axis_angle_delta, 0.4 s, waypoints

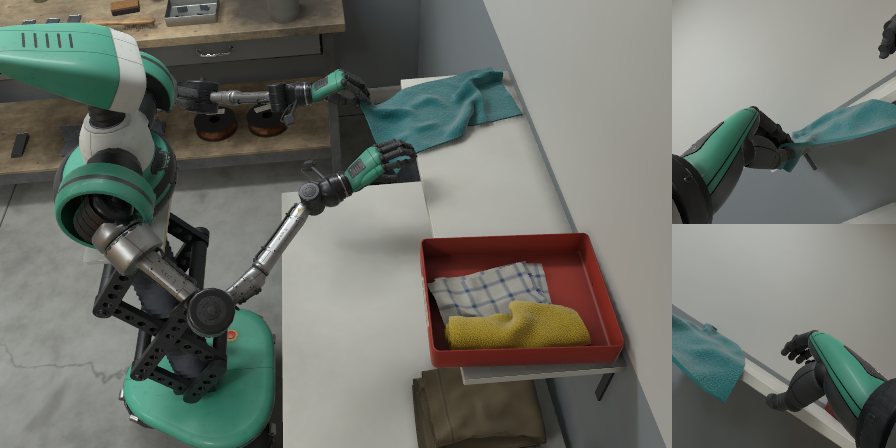R 643 -66 1215, 85 27 -45, 42 15 89, 66, tips 15 6 125, 21 87 125, 4 88 125, -12 88 121, -27 86 110. L 587 189 1206, 85 -5 -52, -52 3 -85, 0, tips 17 -38 126, 23 -51 126, 3 -48 126, -12 -47 122, -28 -49 109. Base. Camera 482 -1159 2241, 0 67 -74, 100 -7 -6

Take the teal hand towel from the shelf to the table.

right position: 0.0 2.4 -4.2; rotation: 0.30 -0.95 -0.08 10.8; gripper: 6.7; thumb: 0.0 -0.1 0.0; index: 0.0 0.0 0.0; ring: 0.0 0.0 0.0; little: -0.1 0.4 -0.1
left position: 0.0 0.0 0.0; thumb: 0.0 -2.2 -0.8; index: -0.3 1.2 -0.5; middle: 0.1 0.6 -0.3; little: 0.0 -0.1 0.0
base: 0.0 0.0 0.0
